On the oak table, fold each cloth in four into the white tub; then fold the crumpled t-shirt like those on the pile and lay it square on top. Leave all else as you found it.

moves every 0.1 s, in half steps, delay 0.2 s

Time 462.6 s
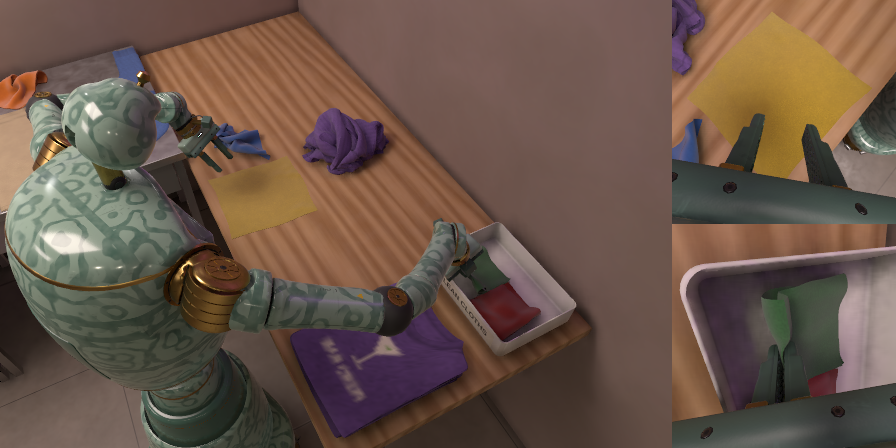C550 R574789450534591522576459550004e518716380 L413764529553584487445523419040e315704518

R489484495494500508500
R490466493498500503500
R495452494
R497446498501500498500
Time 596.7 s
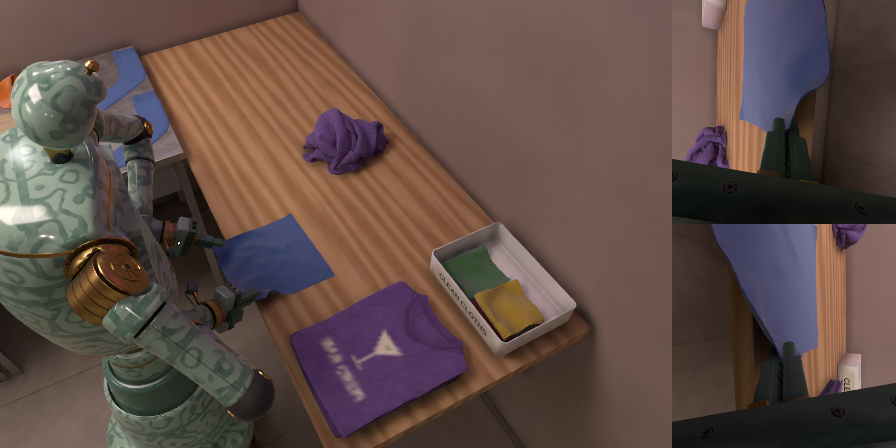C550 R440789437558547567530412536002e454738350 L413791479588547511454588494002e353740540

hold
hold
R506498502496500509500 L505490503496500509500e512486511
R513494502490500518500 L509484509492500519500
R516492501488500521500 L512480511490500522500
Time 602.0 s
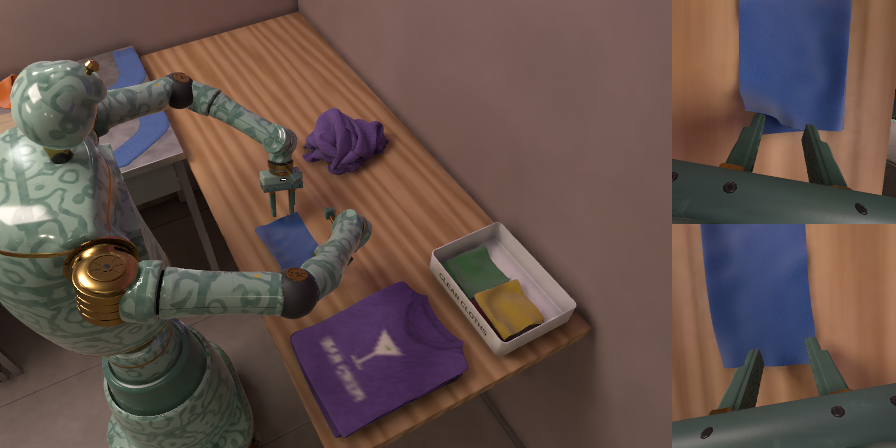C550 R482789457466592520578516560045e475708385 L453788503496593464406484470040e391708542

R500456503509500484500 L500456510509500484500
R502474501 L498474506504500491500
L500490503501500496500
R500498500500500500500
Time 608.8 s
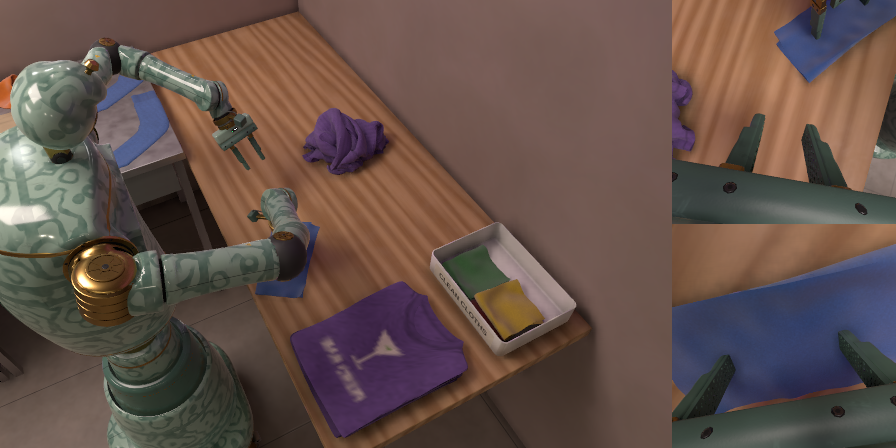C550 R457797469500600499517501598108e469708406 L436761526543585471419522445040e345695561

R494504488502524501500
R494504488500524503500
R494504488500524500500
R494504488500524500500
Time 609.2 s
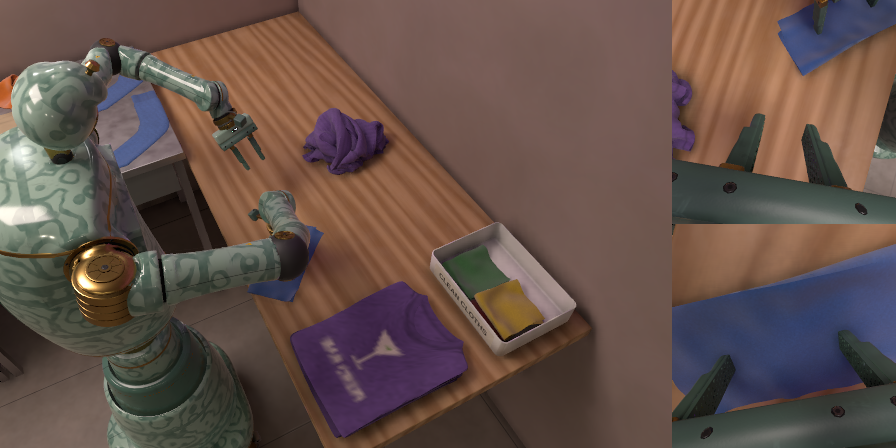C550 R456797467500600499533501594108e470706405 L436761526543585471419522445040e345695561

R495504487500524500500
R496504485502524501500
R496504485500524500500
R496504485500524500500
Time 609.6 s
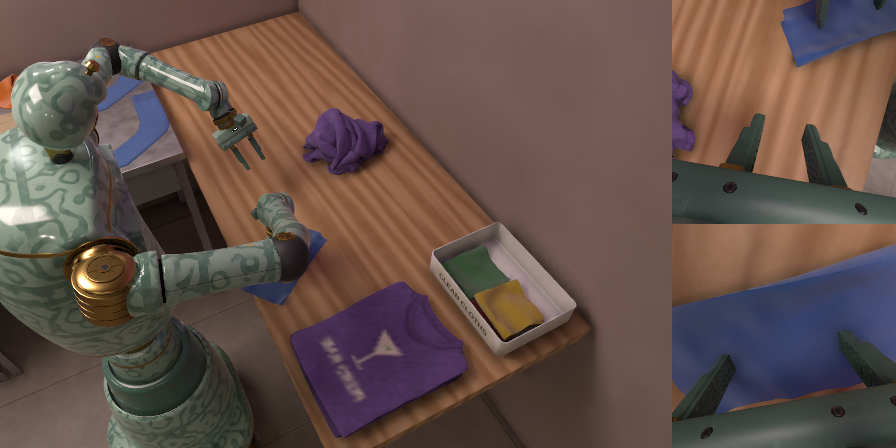C550 R455797465500600499548501588108e470706404 L436761526543585471419522445040e345695561

R495504487500524500500
R496504485500524500500
R496504485500524500500
R496504485500522500500
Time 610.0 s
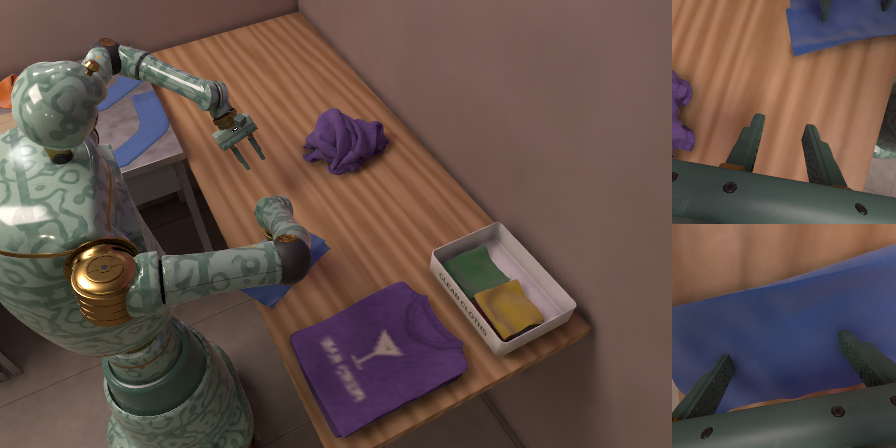C550 R455797462499600499561501580108e471705402 L436761526543585471419522445040e345695561

hold
hold
R498504496500502500500
hold
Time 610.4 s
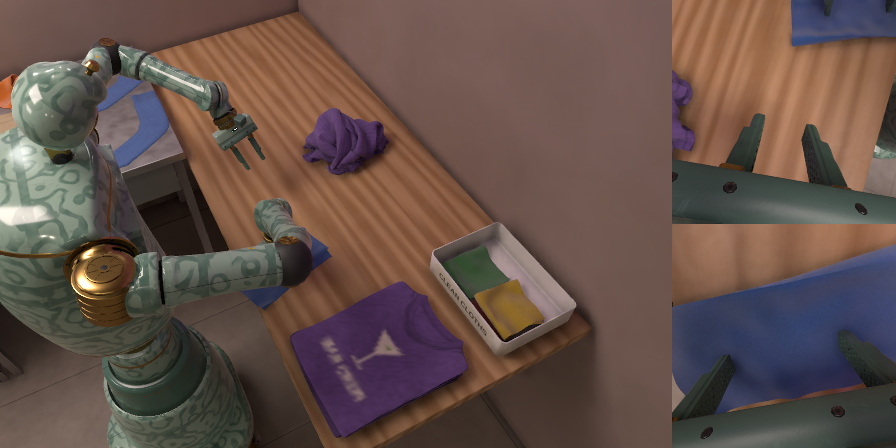C550 R454797460499600499571501570108e472705400 L436761526543585471419522445040e345695561

hold
R498486499502500497495
R497468498503500495490
R498456499505500493500
R498456496504500491495
R492470487512498486500
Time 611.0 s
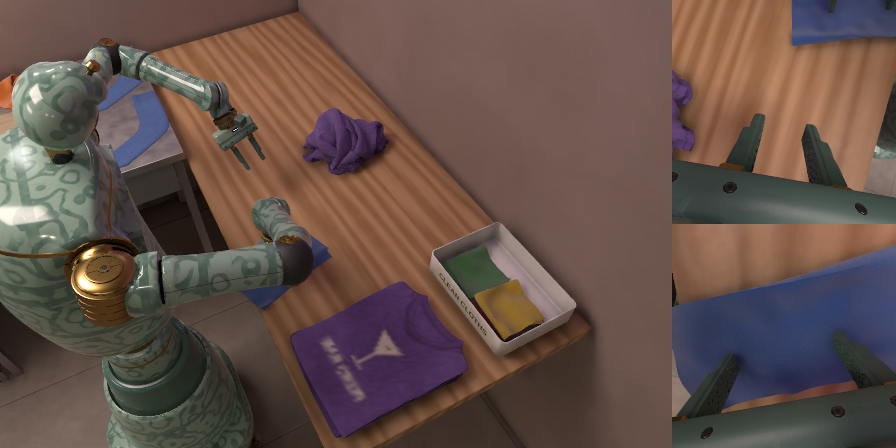C550 R454794460501600500571499570098e473702399 L436761526543585471419522445040e345695561

R483482476520494482492
R479490468524494480500
R479490468527494480493
R477490470527492480500
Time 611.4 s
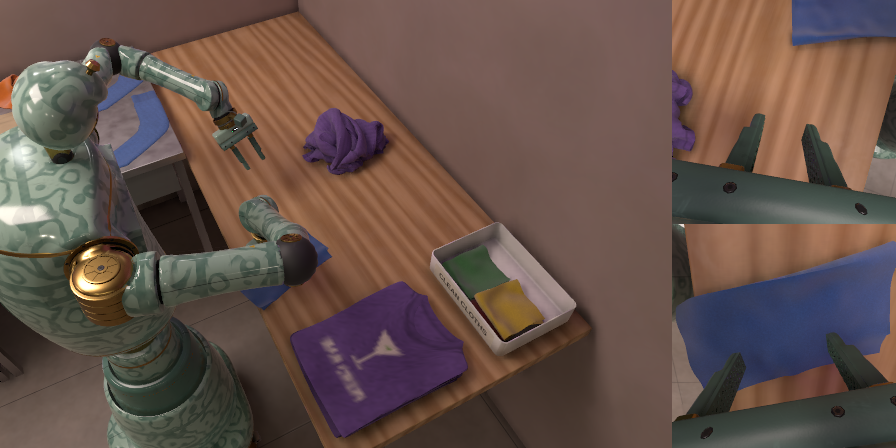C550 R452787457510599509569486571085e475697395 L436761527543585471419522445040e344695561

R477490470528492478492e501520460
R476490468526494477500e500528461
R476488468527494480492
R477488470527492480500 L498500499
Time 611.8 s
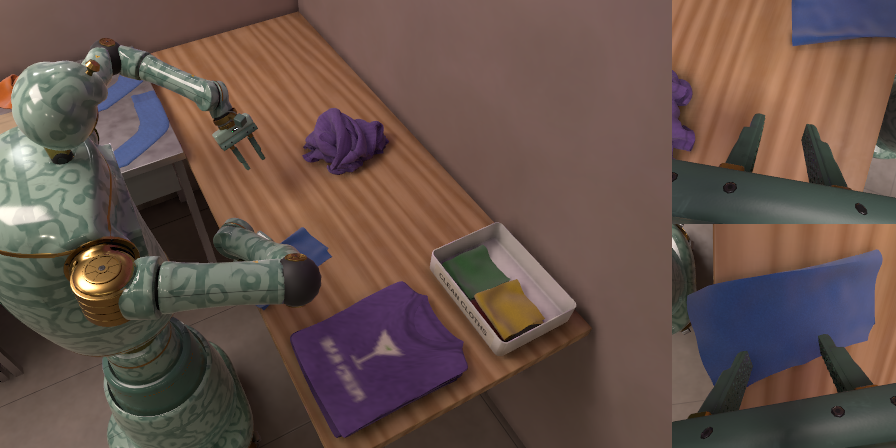C550 R448785451524593529562462569070e476700385 L436761526543585471419522445040e344695561

R476490468525492478500e486560444
R469500464526494477500e471586431
R464510458526498477496e454600419
R459514454527498475500e442596415
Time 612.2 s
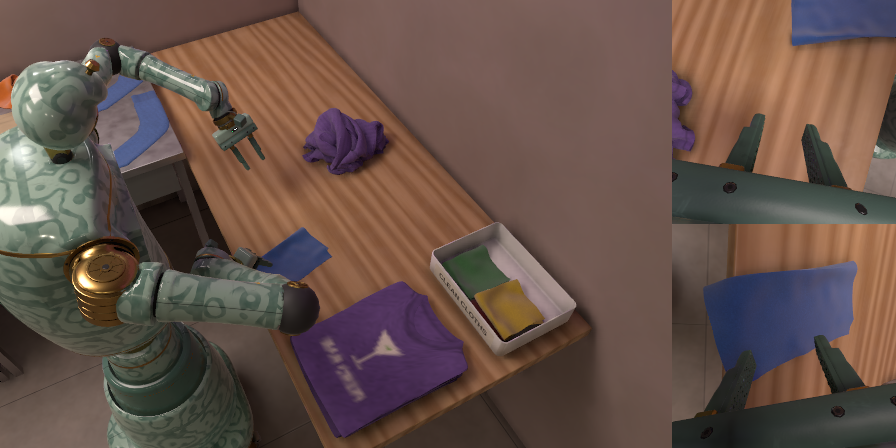C550 R442782444535581547551441562062e475710375 L436761526543585471419522445040e344695561

R457516453527498475500e435582418
R458516451526498474500e433568421
R461518455524496476500e436554431
R473532472520496482500e446542452
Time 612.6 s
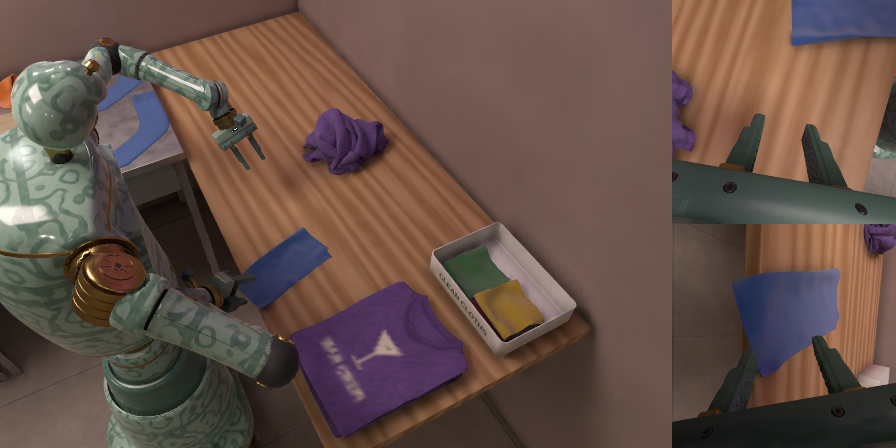C550 R434784435546563562540422549058e464728358 L436761526543585471420522445040e344695561

R489550492514498488500e455536473
R499558502509500491500
R498554503507500493500
R499534502
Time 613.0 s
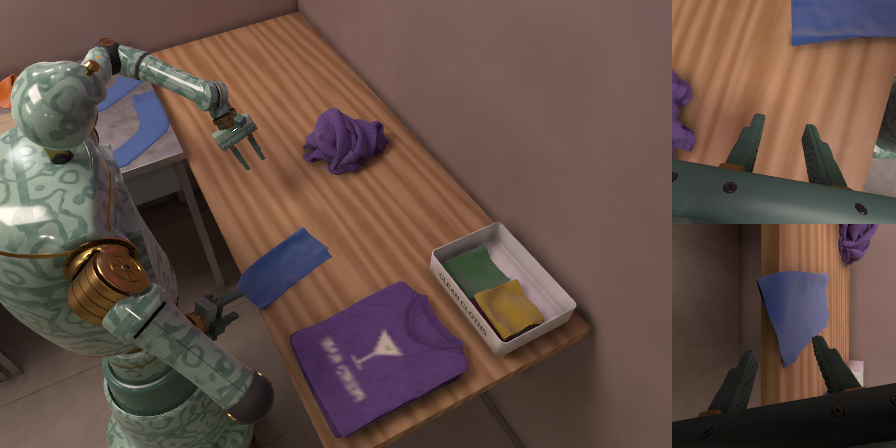C550 R429789430552548571529412538058e452738348 L436761526543585471419522445040e344695561

hold
R501502498500500500500
hold
hold
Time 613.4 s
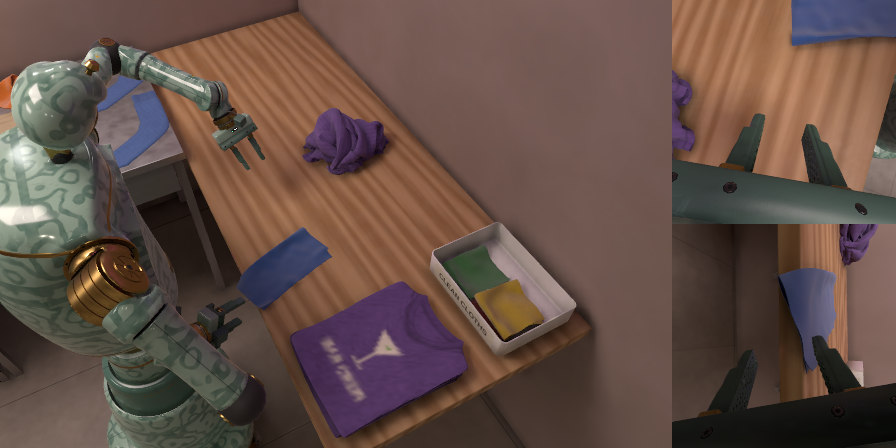C550 R429798430554542573525409534058e449742349 L436761526543586471419522445040e344695561

R505500513500500500497
R510500527
R513500534
R513498534
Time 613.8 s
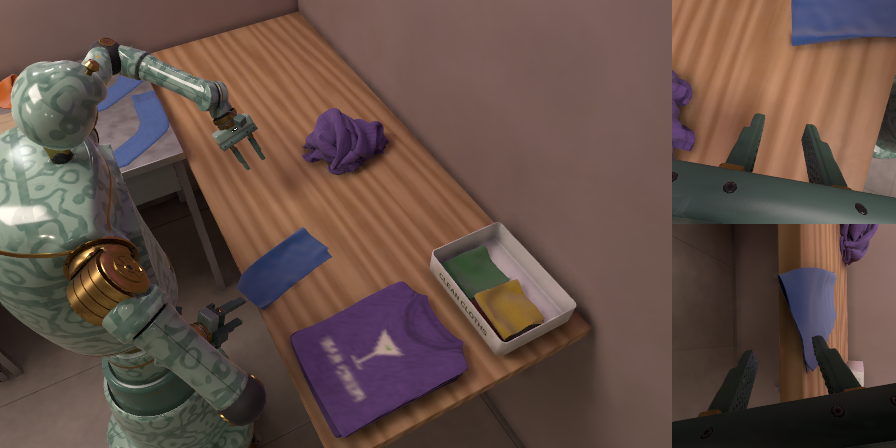C550 R429798431554542573525409534056e449742350 L436761526543585471419522445040e344695561

R514498532
R514498532
R514500532e510500527
R513500531500500500489
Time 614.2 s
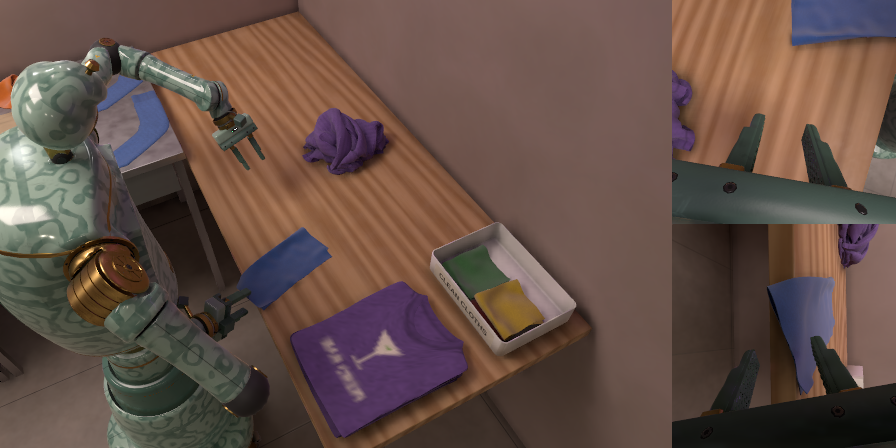C550 R432798437554542573525409534055e451743354 L436761526543586471419522445040e344695561

R506494519
R500490503500500500490
R497488498
R500486497500500500484
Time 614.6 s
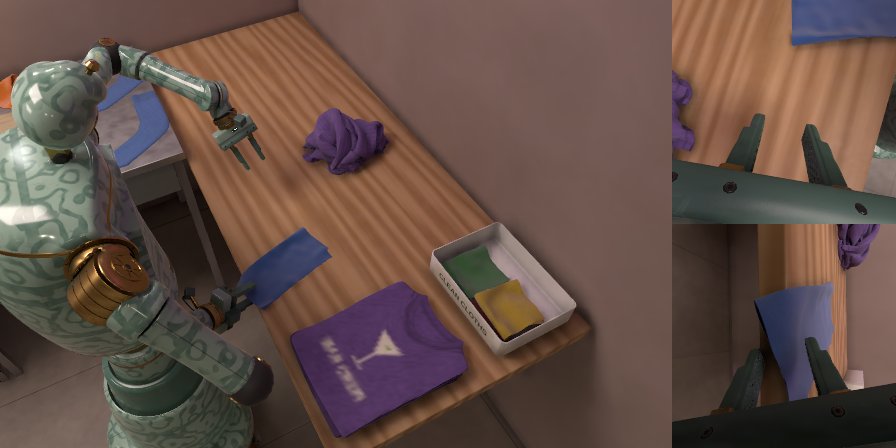C550 R434798444554542573525409534044e452743358 L436761526543586471419522445040e344695561

R496490492
R497490493500500500479
R494498491
R496502492
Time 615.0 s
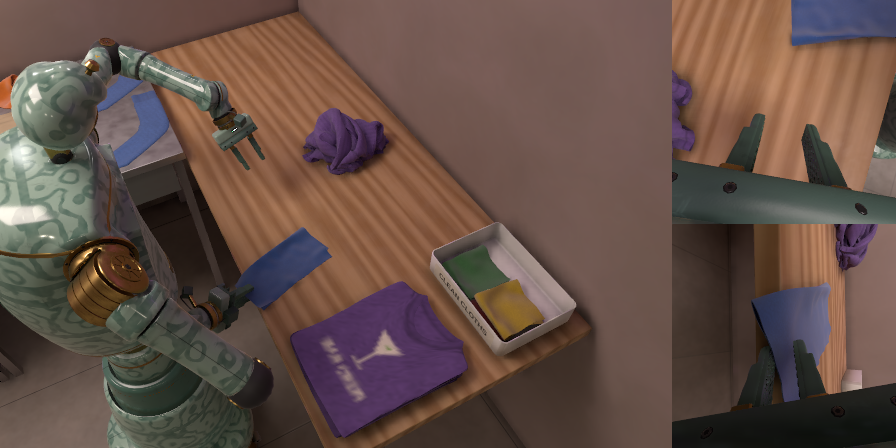C550 R434795443554542573525409534020e452743357 L436761526543585471419522445040e344695561

R496500495
hold
R498496499
hold
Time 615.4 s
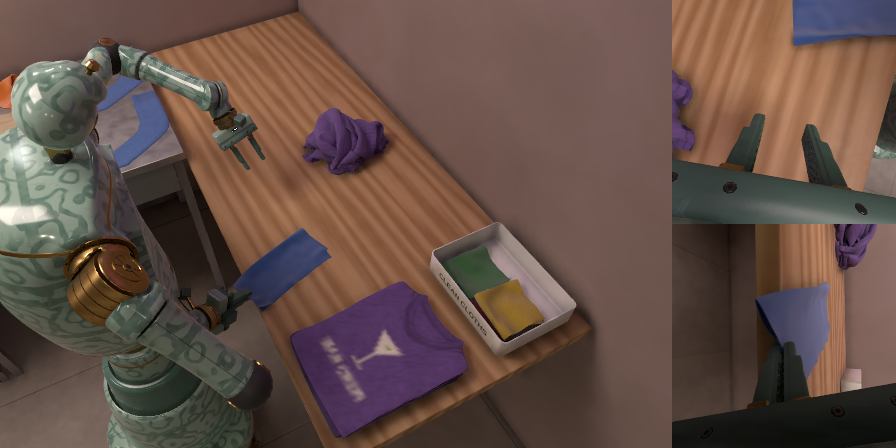C550 R433795442554542573525409534003e452742356 L436761526543585471420522445040e344695561

hold
hold
hold
R507488505493500507500
R512476511484500516500
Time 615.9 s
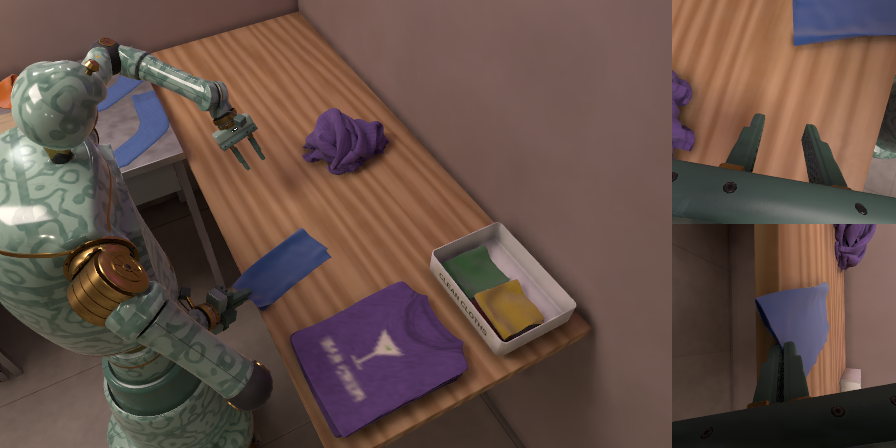C550 R433795442554542573526409534003e452742356 L436761526543585471419522445040e344695561

R515470513481500521500e533468509
R512470514480500522500e534466511
R514472515480500522500e531468515
R516472516481500521500e530468516
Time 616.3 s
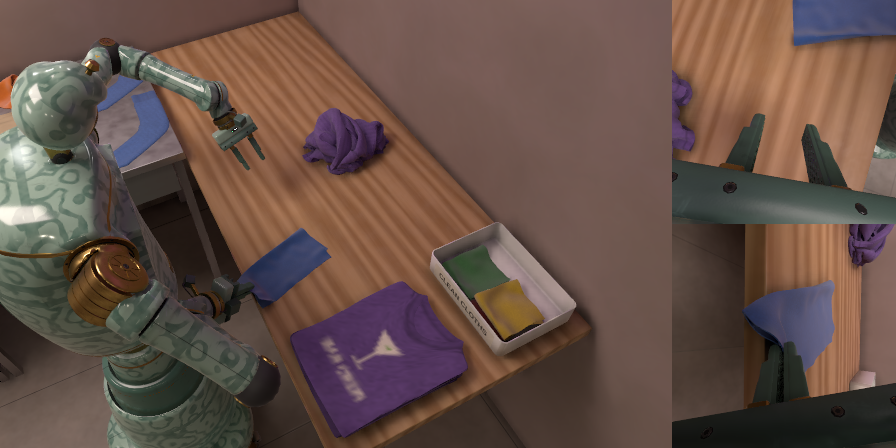C550 R435790444548556567535417543003e456738356 L436761526543585471419522445040e344695561

R516472516479500519500
R516474516479500519500
R516474516481500521500
R515474518480500522500
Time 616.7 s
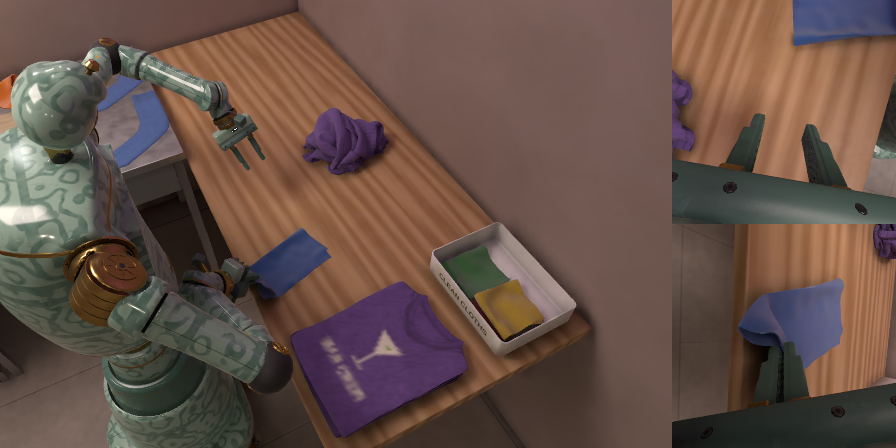C550 R438785446540570559545429554003e462732360 L436761526543585471419522445040e344695561

R516476519478500521500
R519480518477500523500
R518482520478498524500e530446538
R518482520478500524500
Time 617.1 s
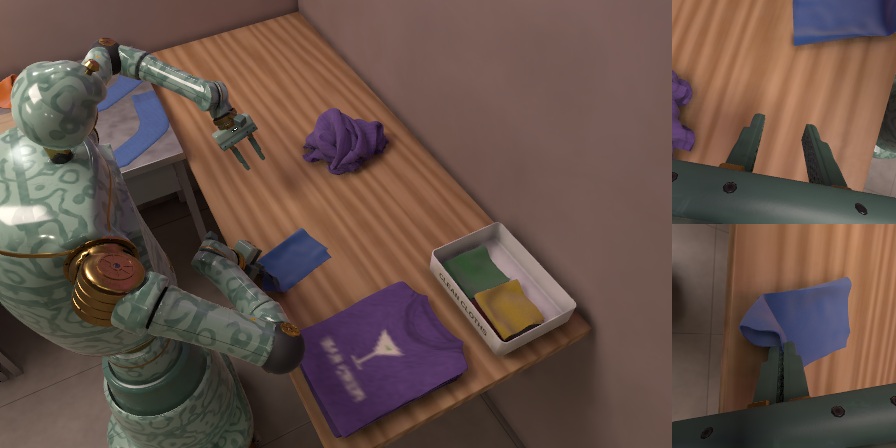C550 R442780451527584546555447565003e468724366 L436761526543586471419522445040e344695561

R519480518477500523500
R519480518477500523500
R519486521477500523500
R521492522480500522500
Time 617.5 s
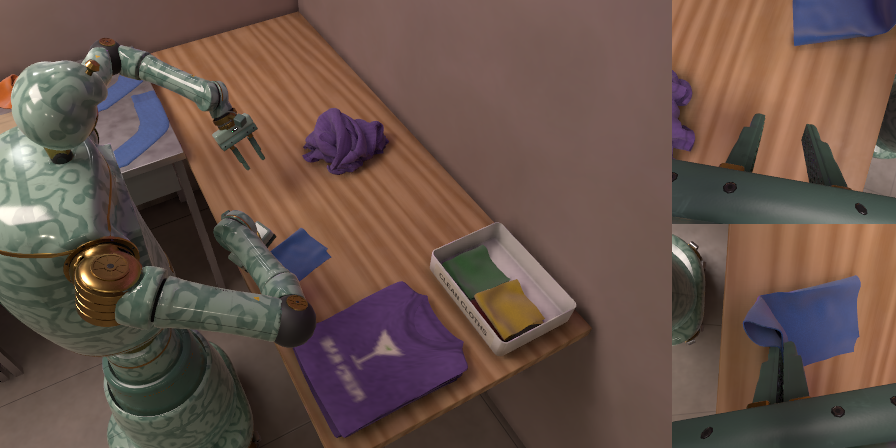C550 R446776455512594532562468572003e474713373 L436761526543586471419522445040e344695561

R521494522480498522500
R521494522481498521500
R523494523479500519500
R523494523480500518500
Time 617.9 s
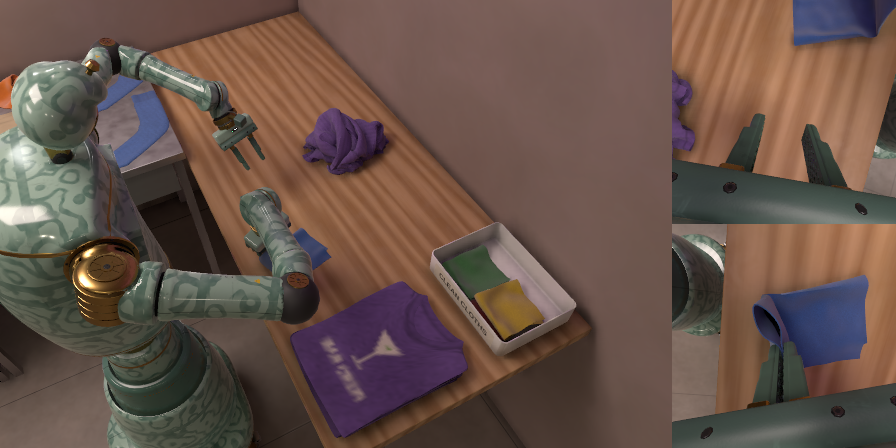C550 R450775459498598518564487575003e475707381 L436761526543586471419522445040e344695561

R522498525484500516500
R521504522489500512500
R523508523490500510500
R523510523490498510500
